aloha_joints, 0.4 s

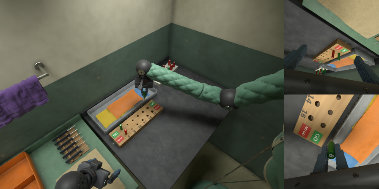R joints 28 7 -29 88 19 -108 75, 784 -52 138, 0 0 -100, 71 70 0, 16. L joints 50 80 -86 117 92 -32 -42, 567 395 186, 23 -53 -82, 92 40 0, 110. Torso joints 938. Base. Camera 291 411 854, 51 -45 -73, -70 -71 -4
[0.874, 1.404, -1.503, 2.046, 1.599, -0.558, -0.733, 1.00, 0.482, 0.114, -0.499, 1.529, 0.335, -1.889, 1.309, 0.15, 0.938, 0.000, 0.000, 0.000]

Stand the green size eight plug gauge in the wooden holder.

[0.874, 1.402, -1.503, 2.045, 1.595, -0.558, -0.730, 1.00, 0.462, 0.026, -0.571, 1.515, 0.281, -1.877, 1.392, 0.09, 0.939, 0.000, 0.000, 0.000]
